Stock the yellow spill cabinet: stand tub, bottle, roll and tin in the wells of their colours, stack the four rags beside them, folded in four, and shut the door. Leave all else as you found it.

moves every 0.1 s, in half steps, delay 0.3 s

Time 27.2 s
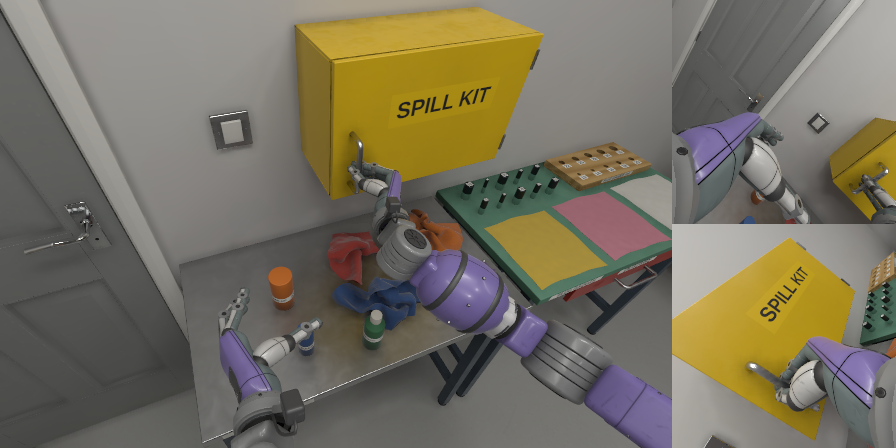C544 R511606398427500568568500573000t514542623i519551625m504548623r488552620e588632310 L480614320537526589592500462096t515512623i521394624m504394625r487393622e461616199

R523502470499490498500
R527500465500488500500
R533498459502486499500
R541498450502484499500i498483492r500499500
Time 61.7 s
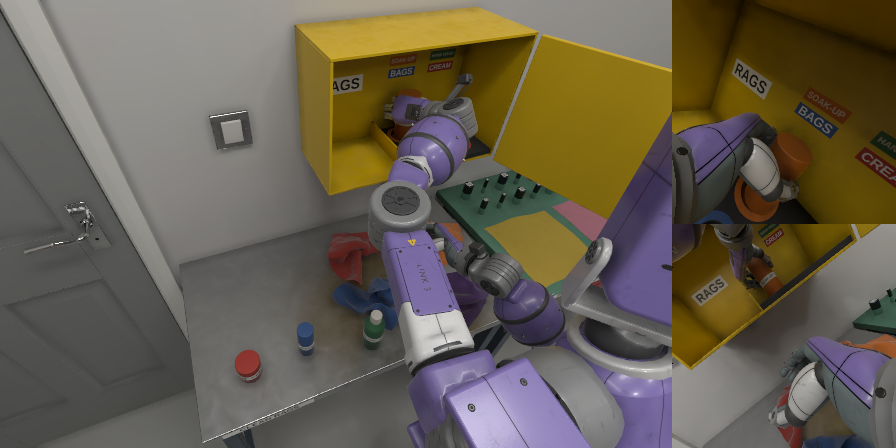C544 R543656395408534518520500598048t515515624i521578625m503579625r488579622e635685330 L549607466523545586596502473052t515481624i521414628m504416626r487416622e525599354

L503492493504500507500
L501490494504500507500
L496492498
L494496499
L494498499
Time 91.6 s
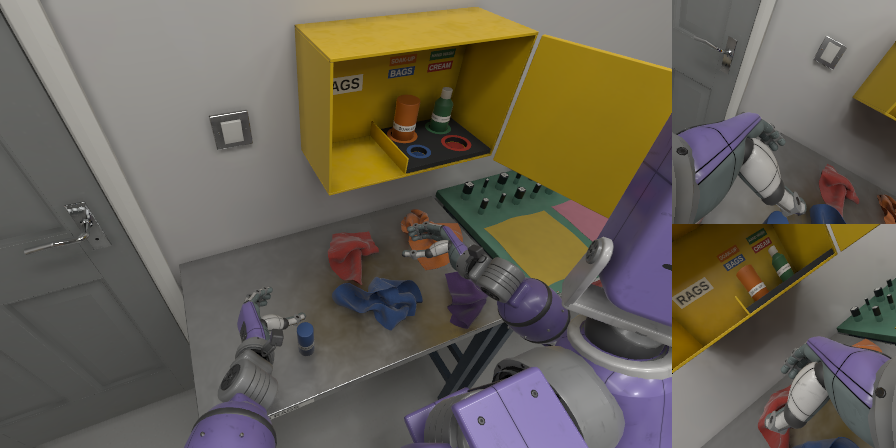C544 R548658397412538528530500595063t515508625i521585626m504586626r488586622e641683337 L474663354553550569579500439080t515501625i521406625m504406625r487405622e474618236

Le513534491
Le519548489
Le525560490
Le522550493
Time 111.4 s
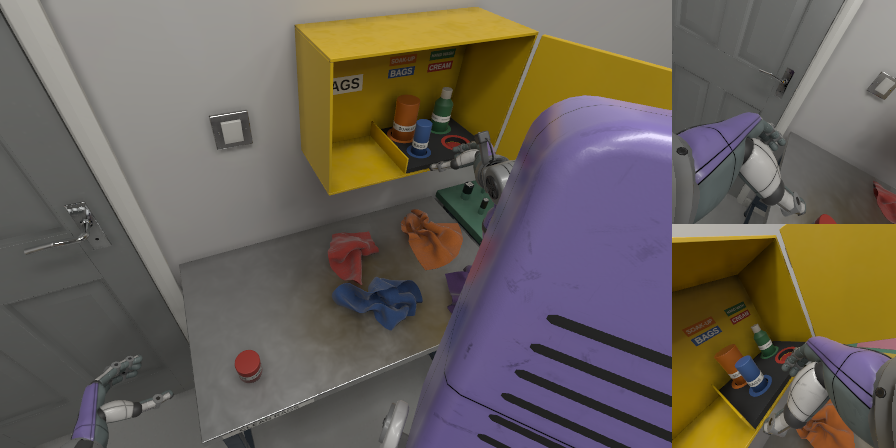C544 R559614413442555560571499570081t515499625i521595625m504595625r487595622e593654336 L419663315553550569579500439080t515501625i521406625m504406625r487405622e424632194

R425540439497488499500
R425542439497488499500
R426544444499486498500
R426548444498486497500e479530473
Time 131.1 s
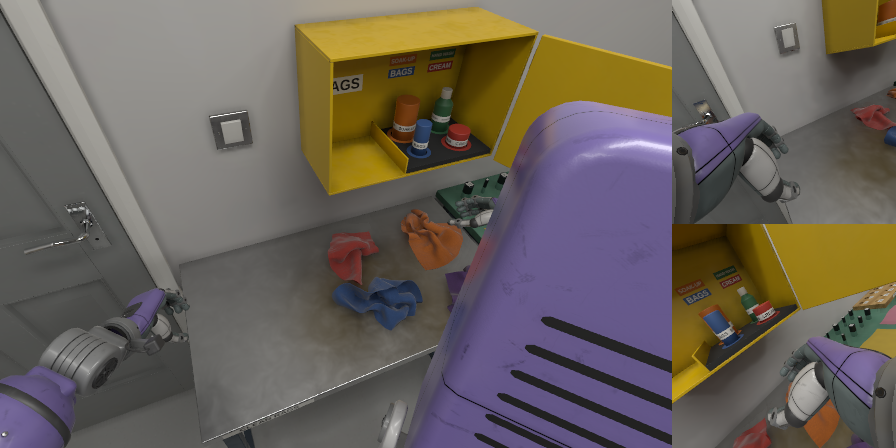C544 R573645404422547541546501589050t515514624i521579625m504579625r488580622e600675308 L429656342525594522522516404045t515483624i521423625m504423625r487422622e406601235

R470534477503478508500 L518488538491520526500
R472532476501478509500 L527492540490514521500
R470532477501478509500 L538496542491510518500
R471532478503478508500 L550500546492502513500
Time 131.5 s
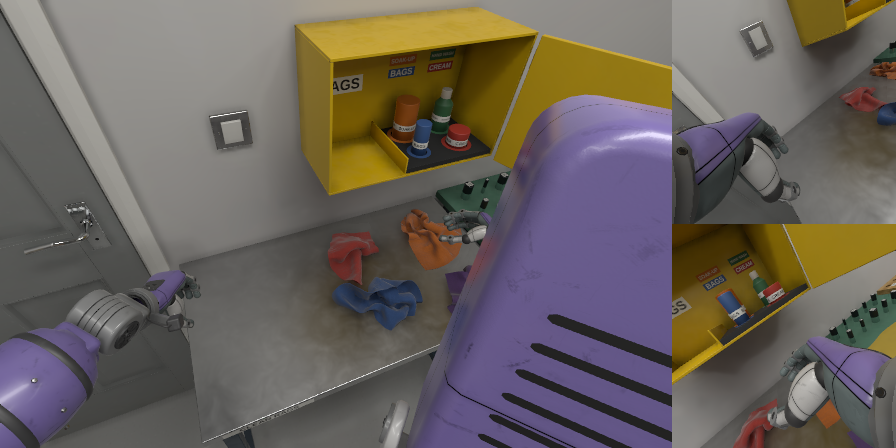C544 R567652399414542529532501595050t515514624i521579625m504579625r488580622e599677301 L432654349510599513505512401045t515483624i521423625m504423625r487422622e408595247

R471532478502478506500 L562502550491496508500e530470581
R470532477500478507500 L575504553492490503500e539474590
R470532477501478509500 L581506556494486502500e545482592
R468532478503478508500 L585508558493484500500e554484594
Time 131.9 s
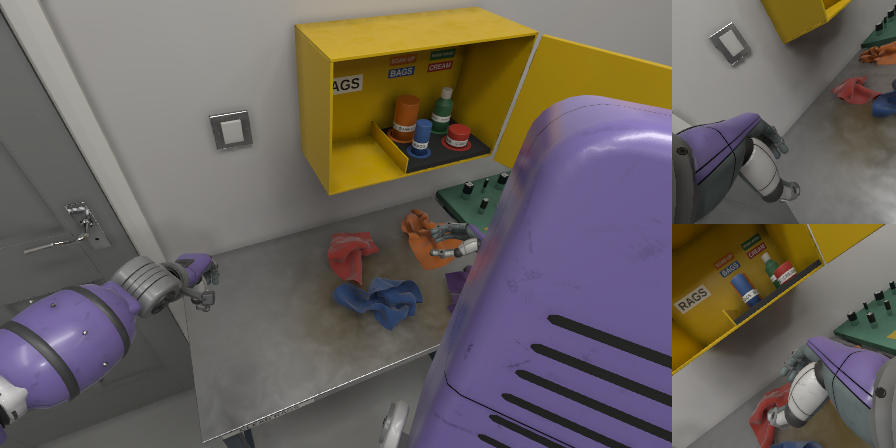C544 R562658395409537517519501598050t515514624i521579625m504579625r488580622e599679298 L439654356501600507501507400046t515483624i521423625m504423625r487422622e410592258

R472532480502480506500 L577508554493486500500e554492584
R481520486501486504500 L551504533e537494552
L519502511
hold
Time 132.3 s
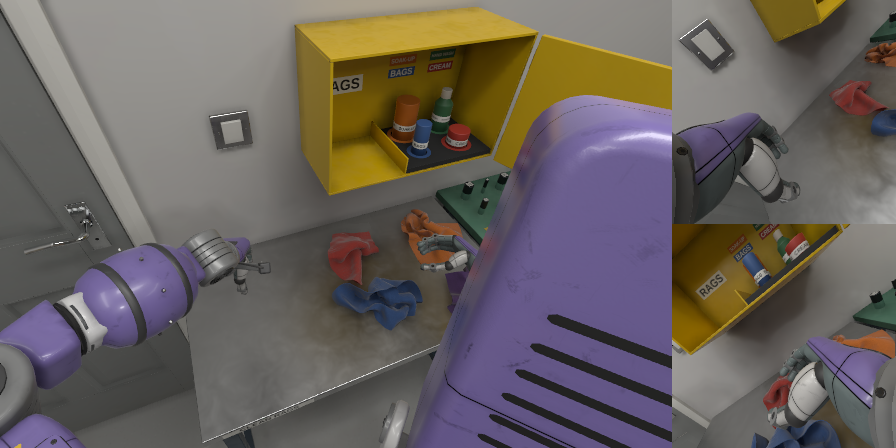C544 R555664390405532504504500600050t515514624i521579625m504579625r488580622e597680295 L456655368500600501510501401046t515483624i521423625m504423625r487422622e420587277

hold
hold
hold
R501500502 L499500503500498500500
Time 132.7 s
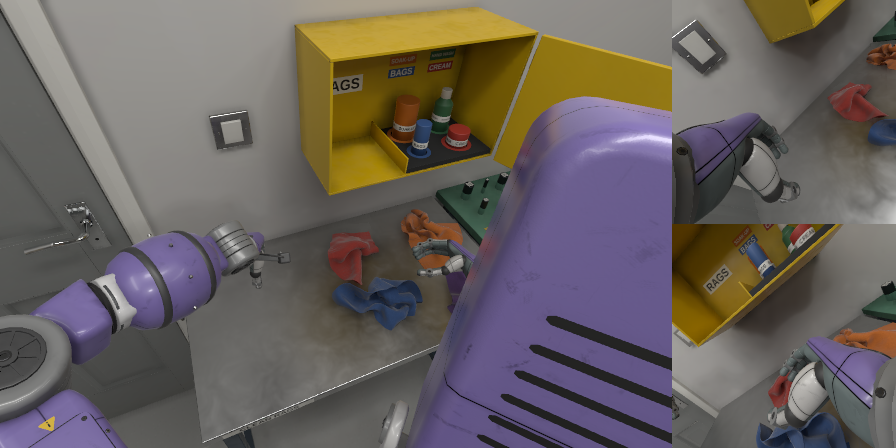C544 R553666388405531499499500600050t515514624i521579625m504579625r488580622e597681295 L460656370500600500512500401046t515483624i521423625m504423625r487422622e425587284

hold
hold
hold
hold
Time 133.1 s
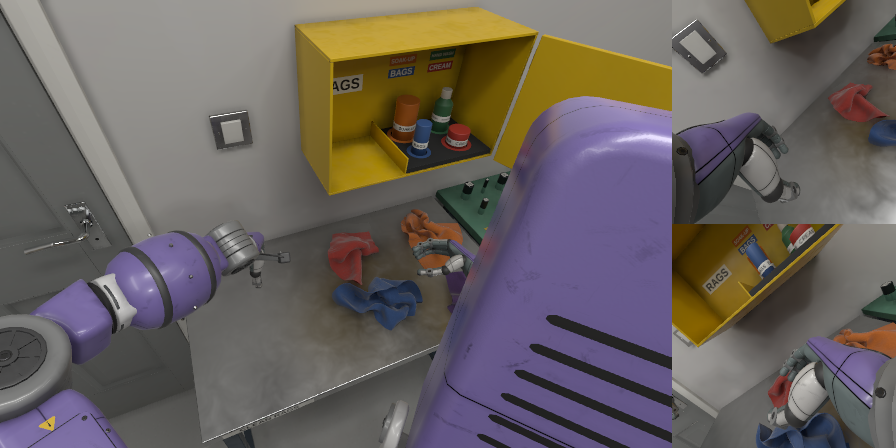C544 R554666388405531499499500600050t515514624i521579625m504579625r488580622e597681295 L460656371500600500513500401046t515483624i521423625m504423625r487422622e425587284

Le490528499
Le479556497
Le479572495
R500500500 L500500500e483574497
Le489572498
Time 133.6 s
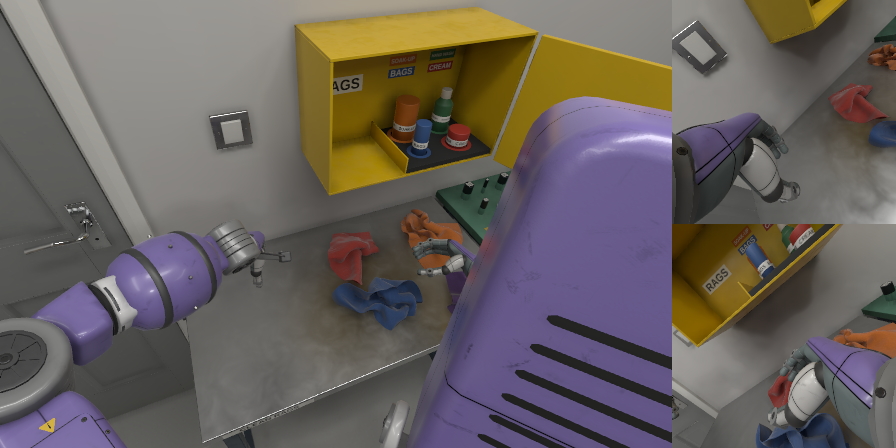C544 R554666388405531499499500600050t515514624i521579625m504579625r488580622e597681295 L460656371500600500513500401046t515483624i521423625m504423625r487422622e423592284

Le494570499
Le500570500
Le504572502
Le509572503
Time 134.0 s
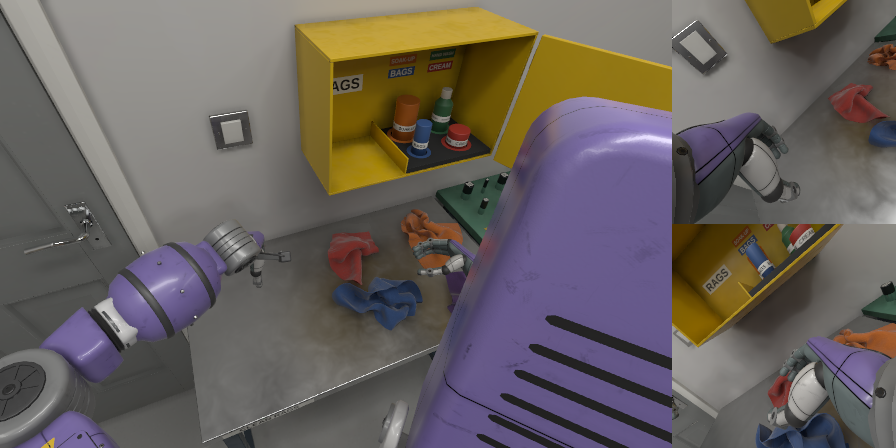C544 R554666388405531500499500600050t515514624i521579625m504579625r488580622e597680295 L460655371500600500513500401046t515483624i521423625m504423625r487422622e421606284

Le513570505
Le518568505
Le524572508
Le530568509
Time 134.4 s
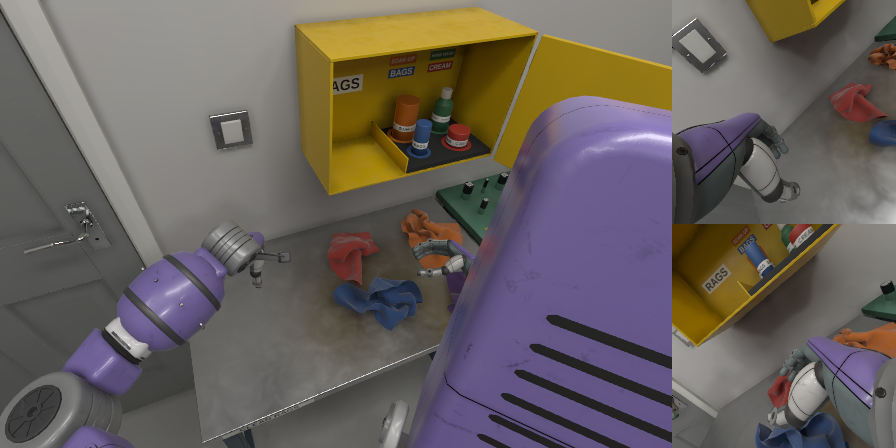C544 R554666388405531499499500600050t515514624i521579625m504579625r488580622e597681295 L460656371500600500513500401046t515483624i521423625m504423625r487422622e421618284

Le536568510
Le543566510
Le543558510
L498500501
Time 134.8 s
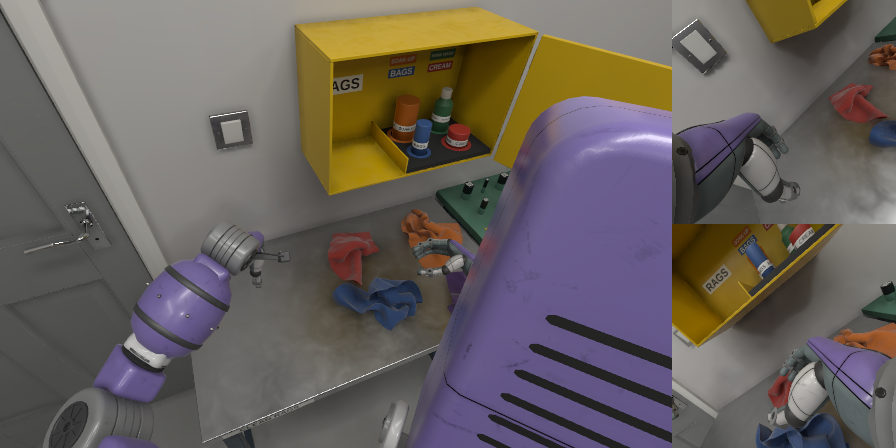C544 R554666388405531499499500600050t515514624i521579625m504579625r488580622e597681295 L460656371500600500513500401046t515483624i521423625m504423625r487422622e428635286

hold
hold
hold
L532520512500498500500
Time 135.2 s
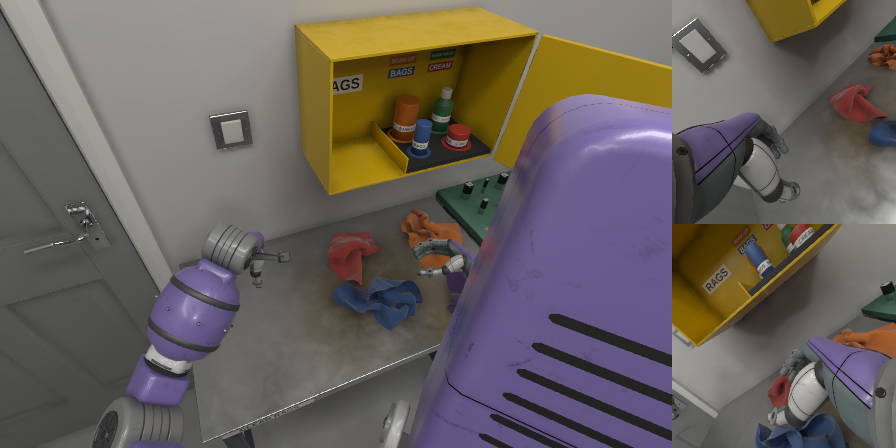C544 R554666388405531499499500600050t515514624i521579625m504579625r488580622e597680295 L460656371500600500513500401046t515483624i521423625m504423625r487422622e433642287

L562540524500496500500
L579552531500496500500
L579550531500496500500
L576552531500496500500
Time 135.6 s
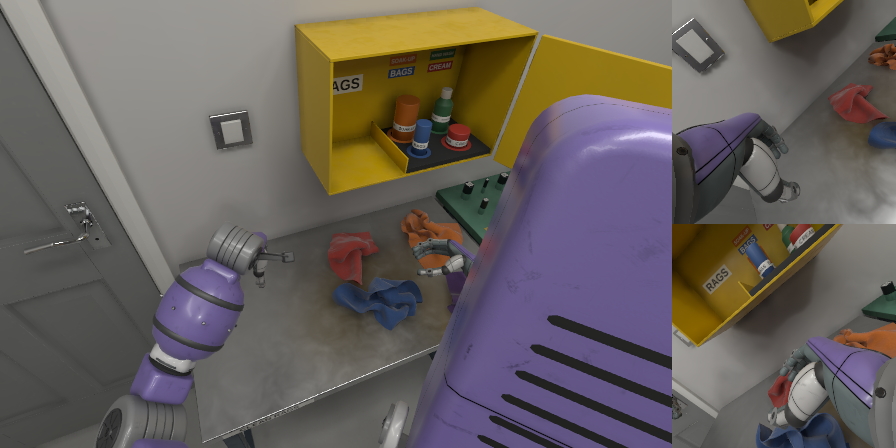C544 R554666388405531499499500600050t515514624i521579625m504579625r488580622e597680295 L464658372500600500514500401046t515483624i521423625m504423625r487422622e434642288

L578552530500494500500
L572550529
L572550529503496501500
L567552527503496501500
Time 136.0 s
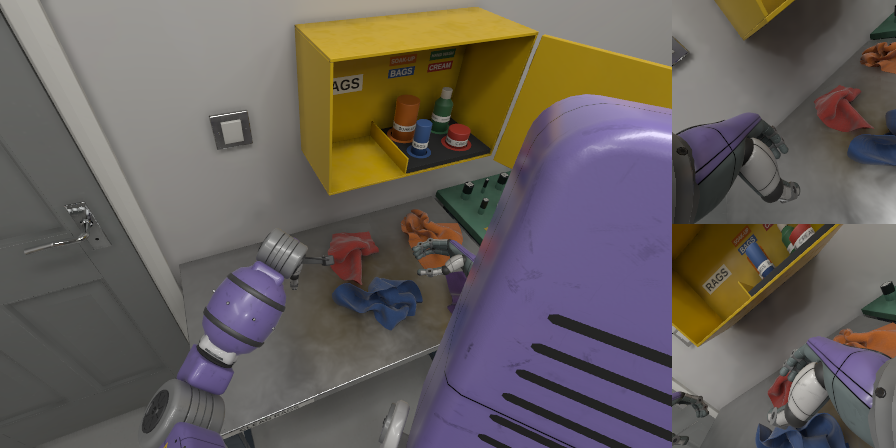C544 R554666388405531499499500600050t515514624i521579625m504579625r488580622e597680295 L482670379500600499518499402046t515483624i521423625m504423625r487422622e448648295

L559550523502496499500
L552552520
L546554518500498500500
L539556515
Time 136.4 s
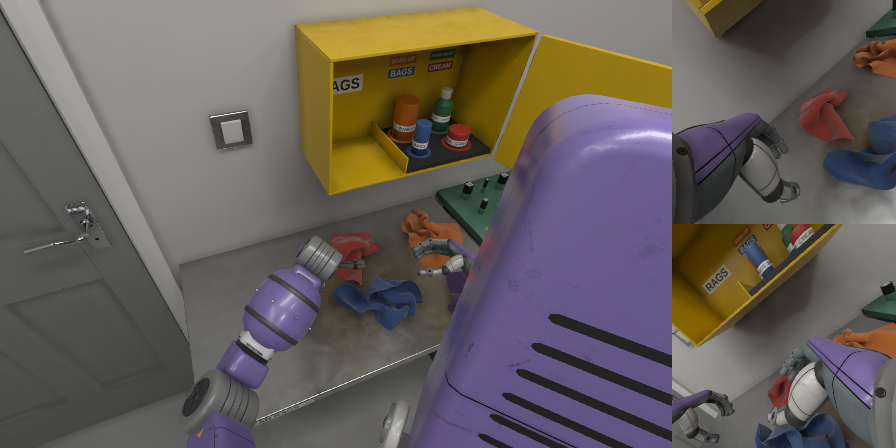C544 R554666388405531500499500600050t515514624i521579625m504579625r488580622e597680295 L495680385500600500521500402046t515483624i521423625m504423625r487422622e460651299

L529550512e523502506
L517532508e509498506
L505510504
hold
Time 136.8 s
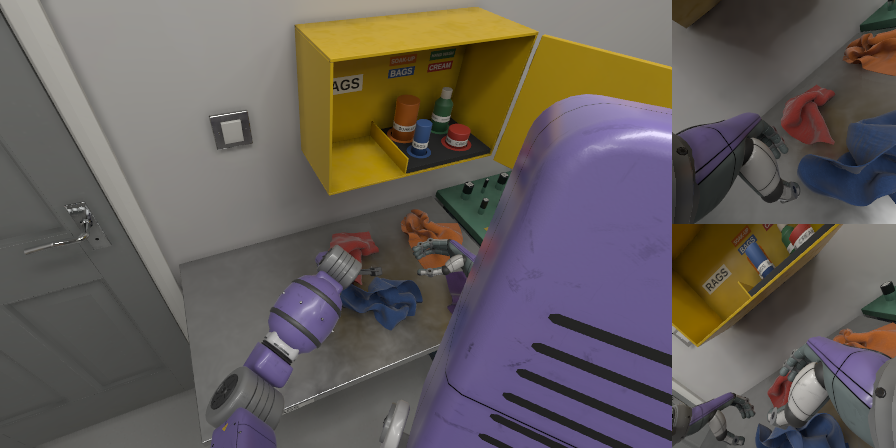C544 R554666388405531499499500600050t515514624i521579625m504579625r488580622e597680295 L503692388500600499521499402046t515483624i521423625m504423625r487422622e468652301

hold
hold
L501508502
L501516504e499494503
L501520504e498492504
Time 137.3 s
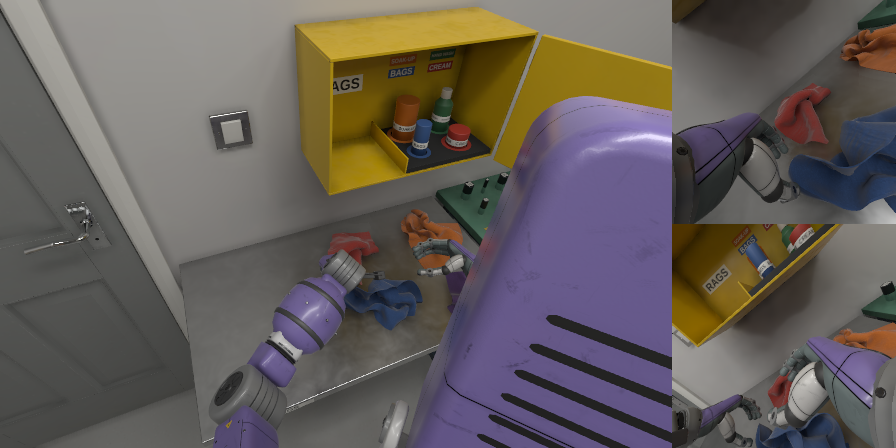C544 R554666388405531499499500600050t515514624i521579625m504579625r488580622e597680295 L504693388500600500521500402046t515483624i521423625m504423625r487422622e468652301

L499518506e496490505
L502518503e498494504
L501516504e498494504
hold
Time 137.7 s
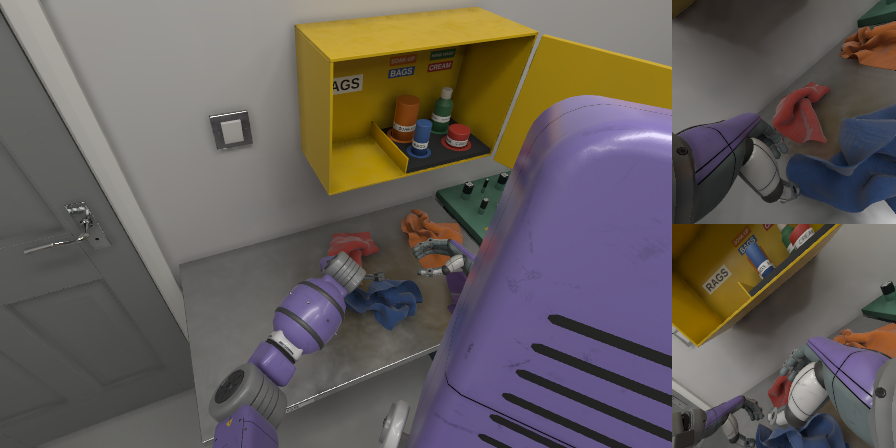C544 R554666388405531499499500600050t515514624i521579625m504579625r488580622e597680295 L504696389500600500521500402046t515483624i521423625m504423625r487422622e468651302

hold
L500500500
hold
hold
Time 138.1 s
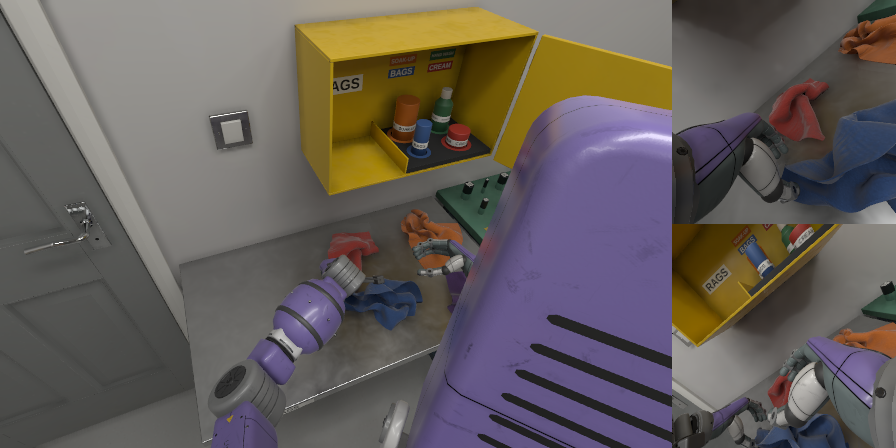C544 R554666388405531499499500600050t515514624i521579625m504579625r488580622e597680295 L504699389500600500521500402046t515483624i521423625m504423625r487422622e467650302

hold
hold
hold
Lt500495500i500504500m500505500r500505500
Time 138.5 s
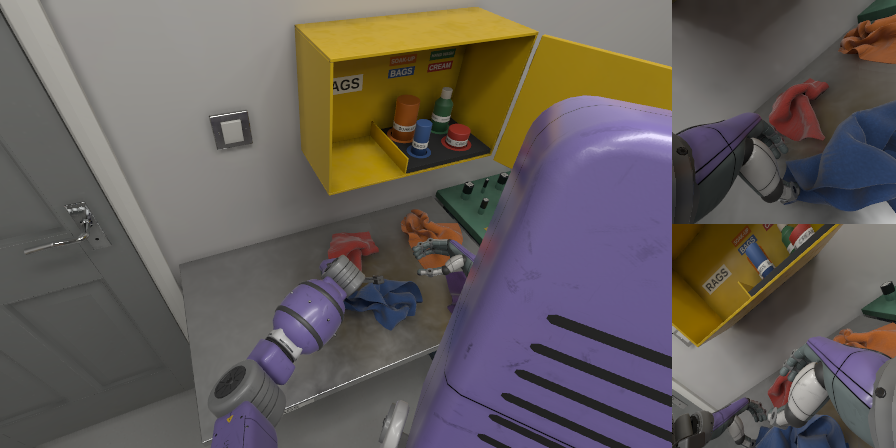C544 R554666388405531499499500600050t515514624i521579625m504579625r488580622e597680295 L504699389500600500521500402046t515483624i521423625m504423625r487422622e467650302

hold
Lt500495500i500504500m500505500r500505500
Lt500496500i500504500m500505500r500505500
Lt500496500i500504500m500505500r500505500
Lt500496500i500504500m500505500r500505500
Lt500496500i500504500m500505500r500505500
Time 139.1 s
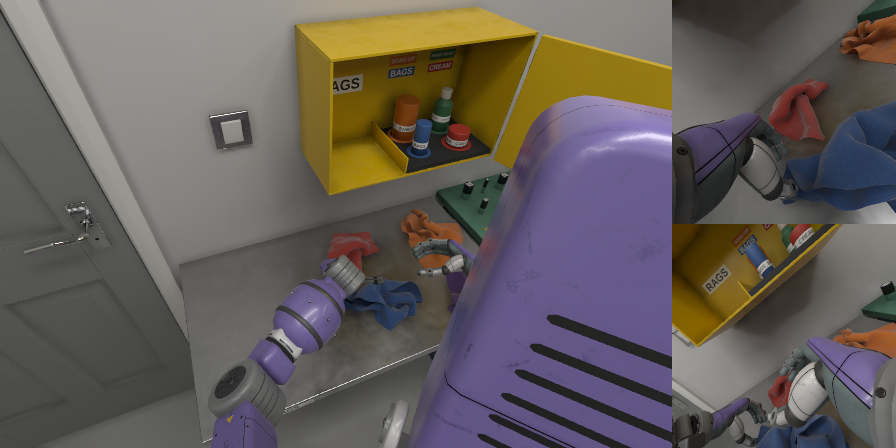C544 R554666388405531499499500600050t515514624i521579625m504579625r488580622e597680295 L504699389500600500521500402036t515479624i521427625m504429625r487428622e467650302

Lt500496500i500504500m500505500r500505500
Lt500496500i500504500m500505500r500506500
Lt500495500i500504500m500505500r500506500
Lt500495500i500504500m500505500r500506500
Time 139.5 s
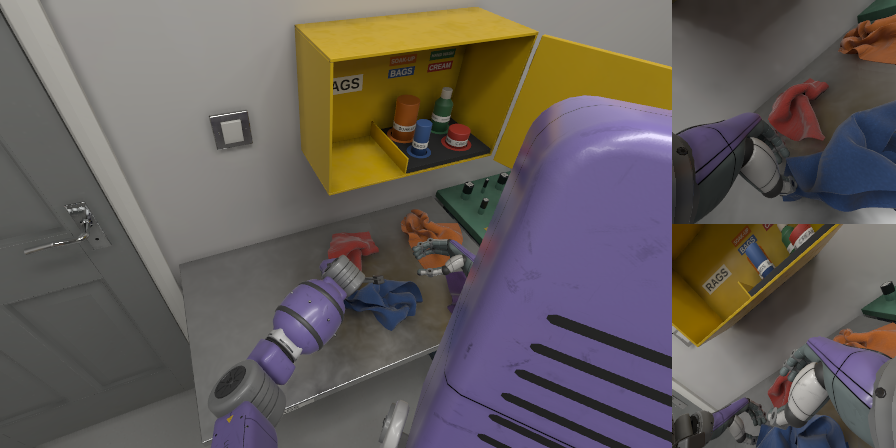C544 R554666388405531499499500600050t515514624i521579625m504579625r488580622e597680295 L504699389500600500521500402026t515474624i521432625m504435625r487434622e467650302

Lt499496500i500504500m500505500r500506500
Lt499495500i500504500m500505500r500506500
Lt500495500i500504500m500505500r500506500
Lt500495500i501504500m500505500r500506500
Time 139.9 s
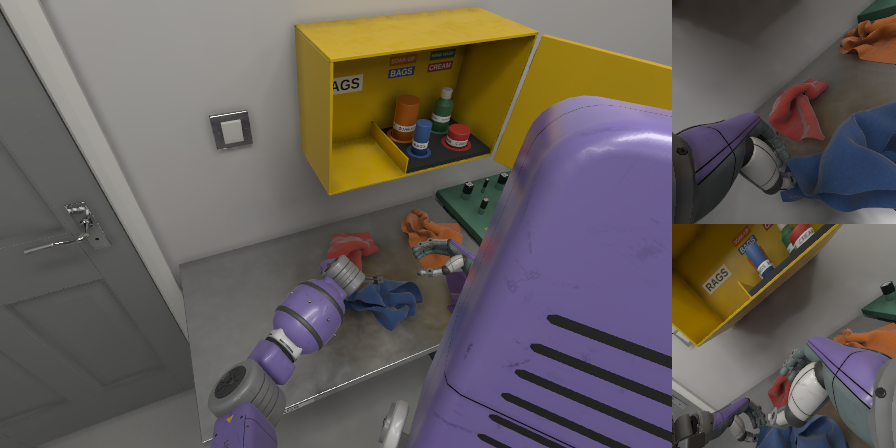C544 R554666388405531499499500600050t515514624i521579625m504579625r488580622e597680295 L504699389500600500521500402015t516469624i521437625m504441625r487441622e467650302

Lt500495500i501505500m500505500r500506500
Lt500495500i500505500m500505500r500505500
Lt500495500i500505500m500505500
Lt500494500i500505500m500504500
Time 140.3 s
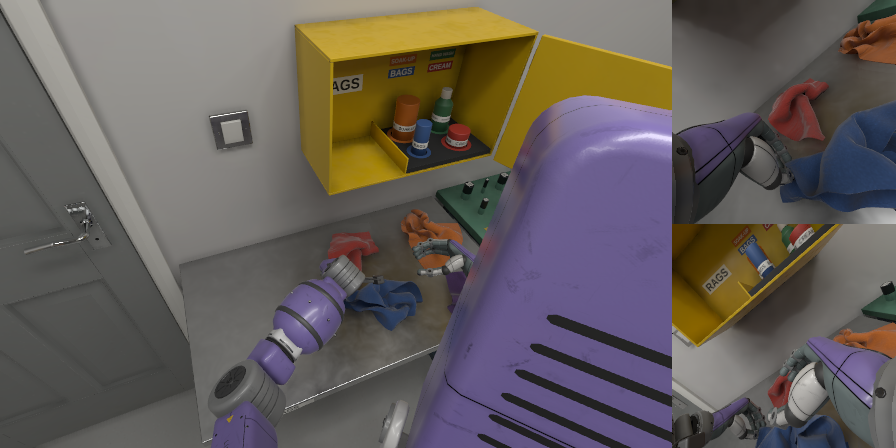C544 R554666388405531499499500600050t515514624i521579625m504579625r488580622e597680295 L504699389500600500521500402004t515463625i521442625m504447625r487449622e467650302

Lt500494500i500506500
Lt500493499i500507498
Lt501491497i499507498m500503498
Lt503473490i498516494m501507496
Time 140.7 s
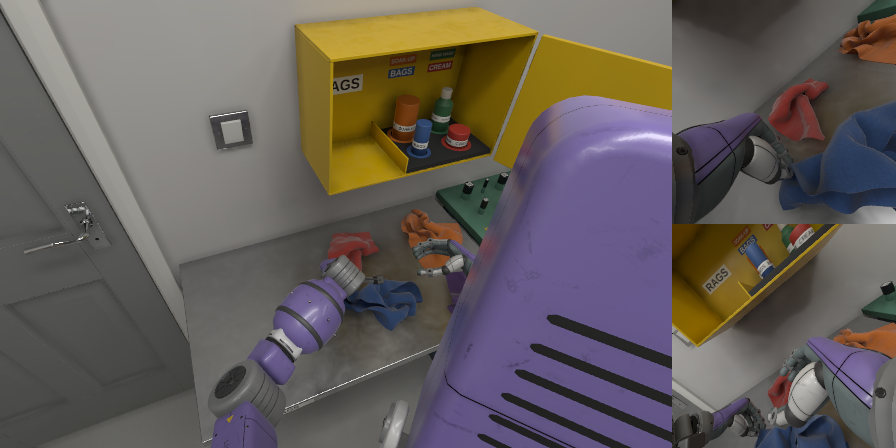C544 R554666388405531499499500600050t515514624i521579625m504579625r488580622e597680295 L504699389500600500521500402000t515460625i522446626m504452626r487453622e467650302

Lt505459480i497523489m501511493
Lt506454475i496527486m502512493
hold
hold
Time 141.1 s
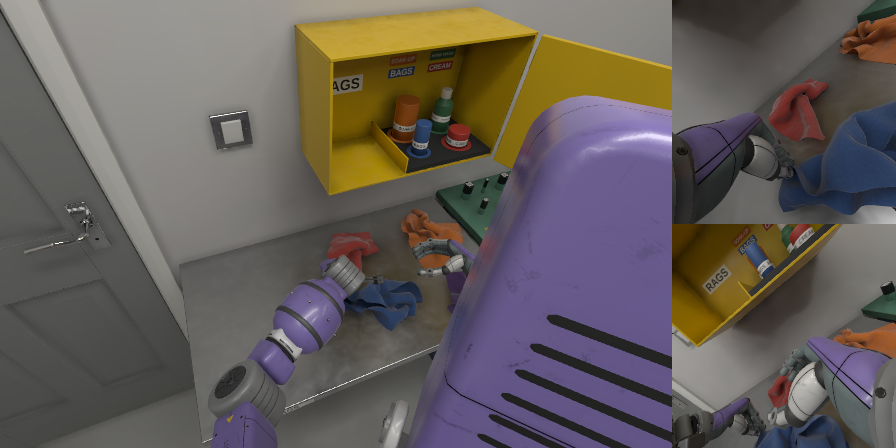C544 R554666388405531499499500600050t515514624i521579625m504579625r488580622e597680295 L504699389500600500521500402000t514459626i522448626m504454625r487453622e467650302

hold
Lm502510494
hold
hold
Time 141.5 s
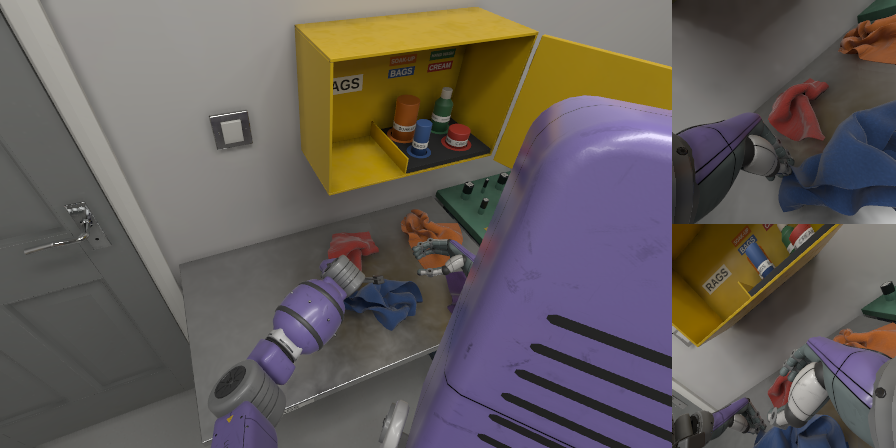C544 R554666388405531499499500600050t515514624i521579625m504579625r488580622e597680295 L504699389500600500521500402000t514456625i522448626m503455624r487453622e467650302

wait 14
L500498500
L496486498
L491472497
L488464496
L488462496
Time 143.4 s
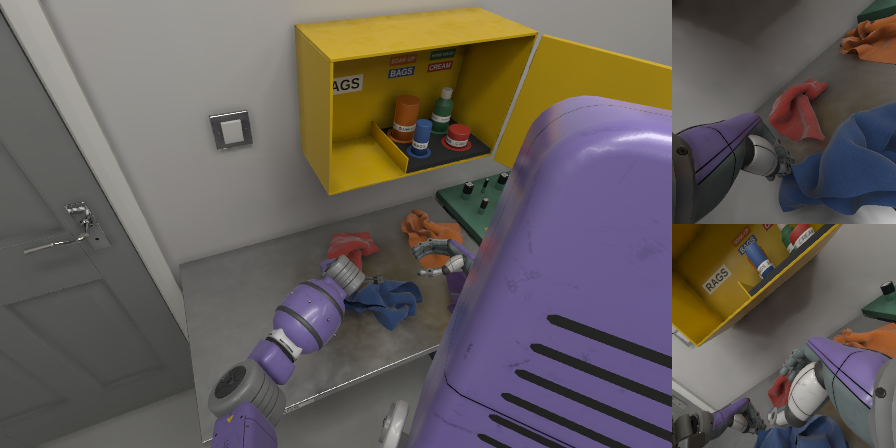C544 R554666388405531499499500600050t515514624i521579625m504579625r488580622e597680295 L504698389500600500521500402000t514456625i522448626m504455625r487453622e467650302

L488462496
L489464495
L489464495
L489466495
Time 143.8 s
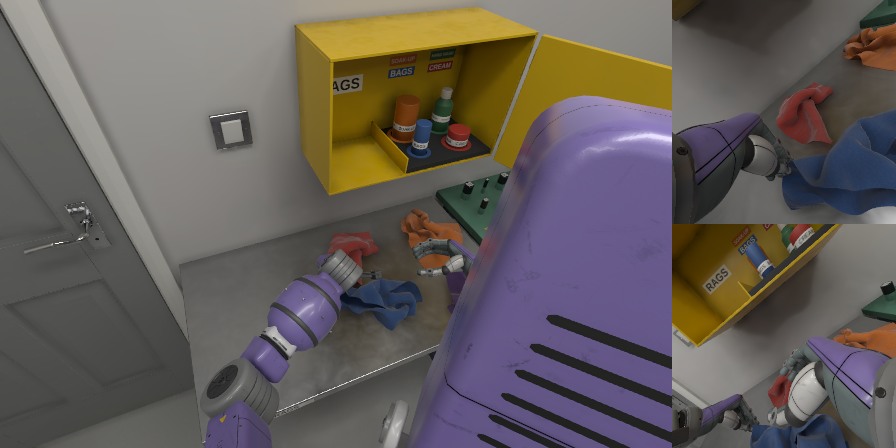C544 R554666388405531499499500600050t515514624i521579625m504579625r488580622e597680295 L502691389500600500521500402000t514456625i522448626m504455625r487453622e464648302

L493476497
hold
hold
hold
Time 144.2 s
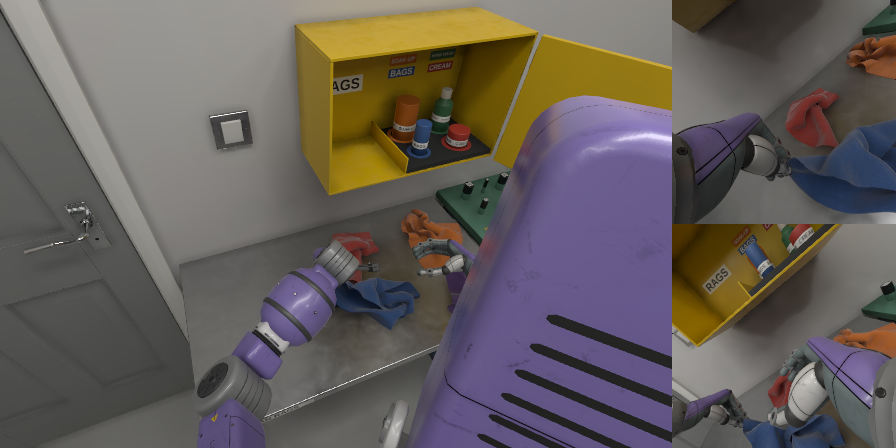C544 R554666388405531499499500600050t515514624i521579625m504579625r488580622e597680295 L500684388500600500521500402000t514456625i522448626m504455625r487453622e461647302

hold
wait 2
L487472492506500501500
L476442482511502502500e457488490
L468422478514502503500e448482487
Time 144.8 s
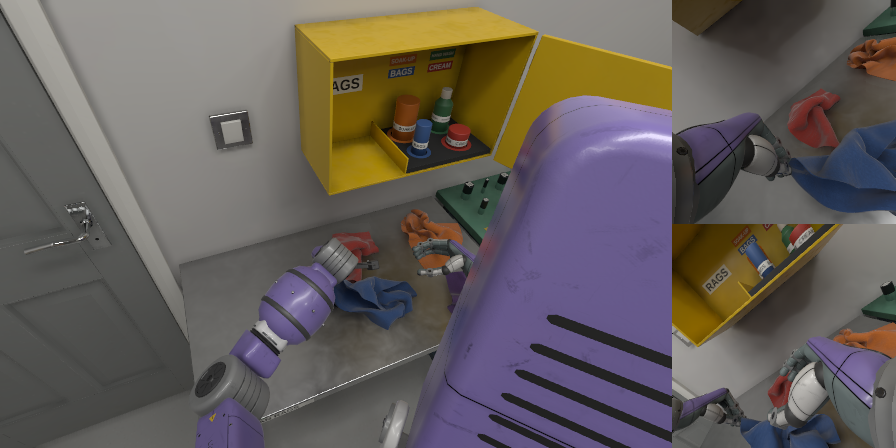C544 R554666388405531499499500600050t515514624i521579625m504579625r488580622e597680295 L500684388500600500521500402000t514456625i522448626m504455625r487453622e461647303

L472426476512502504500e455482487
L471426478512502504500e459484486
L471428478512502504500e461482488
L471428478514502503500
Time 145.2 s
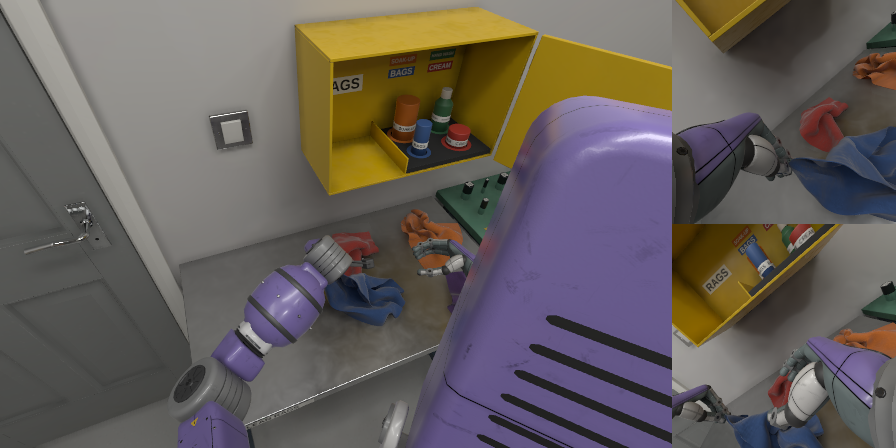C544 R554666388405531499499500600050t515514624i521579625m504579625r488580622e597680295 L495670384498600509520509402000t514456625i522448626m504455625r487453622e452644300

L470426477514502503500
L472426476514502503500
L472426473514502503500
L472428473517504503500
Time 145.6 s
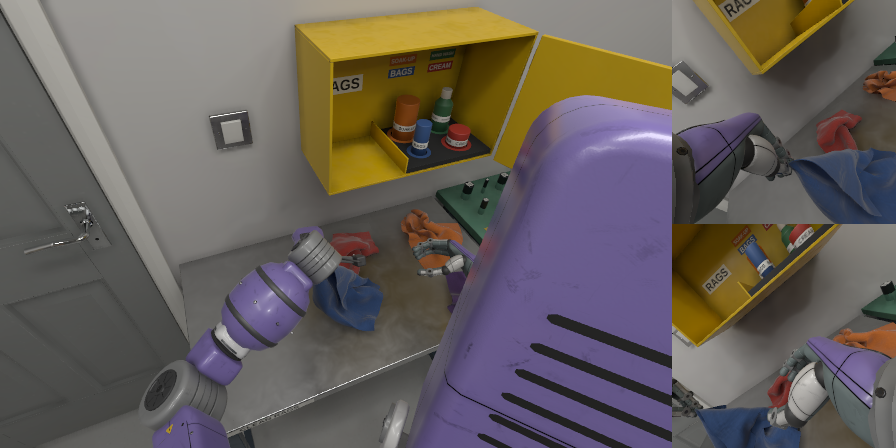C544 R554666388405531499499500600050t515514624i521579625m504579625r488580622e597680295 L488655380497598519518519404000t514456625i522448626m504455625r487453622e444640297

L471428471517504503500
L471430471517502503500e462476480
L471428471518502502500
L471428471518504502500
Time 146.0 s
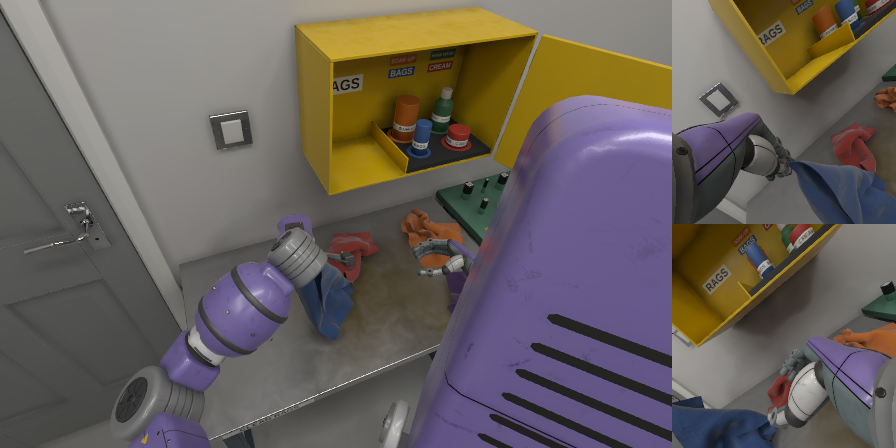C544 R554666388405531499499500600050t515514624i521579625m504579625r488580622e597680295 L483640375495595530515530406000t514455625i522448626m504455625r487453622e437637294

L474430472518504502500
L471428471519502504500
L473434475517502503500
L483458482511502502500
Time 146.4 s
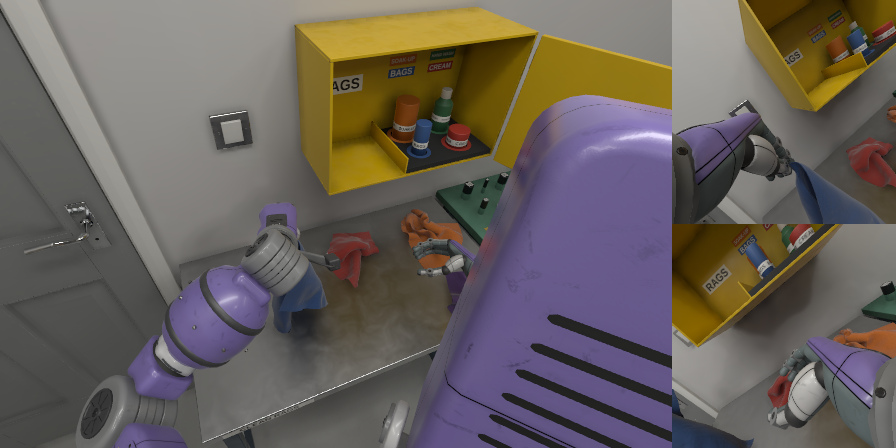C544 R554666388405531499499500600050t515514624i521579625m504579625r488580622e597680295 L477625369494590542513543411000t514455625i522448626m504455625r487453622e430633289

L496484493
L500498500500500500500
hold
hold
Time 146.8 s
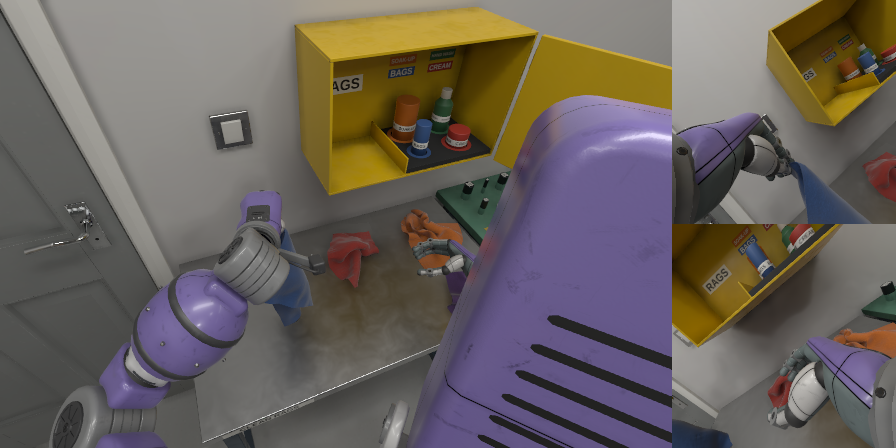C544 R554666388405531499499500600050t515514624i521579625m504579625r488580622e597680295 L473616366493586550511551414000t514455625i522448626m504455625r487453622e427630287

hold
hold
hold
hold
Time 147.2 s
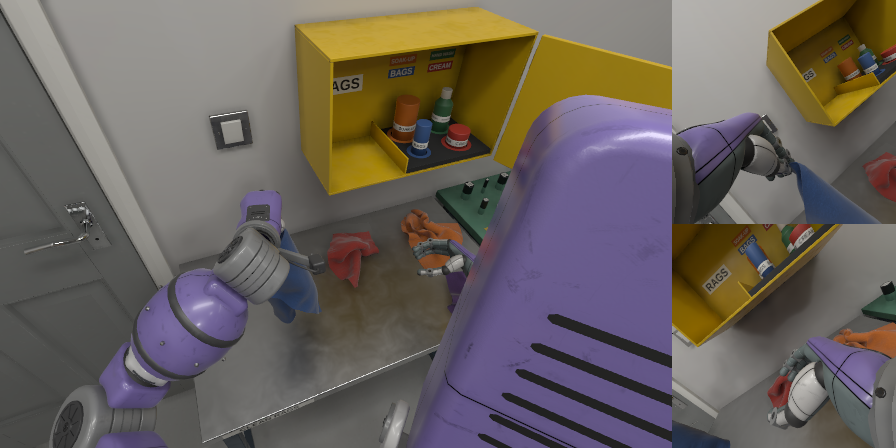C544 R554666388405531499499500600050t515514624i521579625m504579625r488580622e597680295 L473616366493587550511550414000t514455625i522448626m504455625r487453622e427630287

hold
hold
hold
hold
